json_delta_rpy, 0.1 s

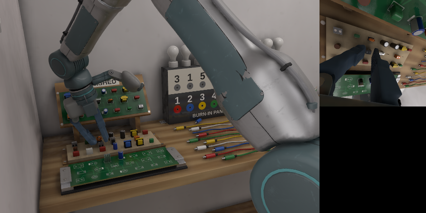R 639 -10 41, 1 -29 -96, -32 -91 27, 20. Base. Camera -98 347 398, 75 -58 -32, -62 -78 -3

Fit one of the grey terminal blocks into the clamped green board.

{"arm": {"position": {"x": -0.2, "y": -0.6, "z": -4.2}}}
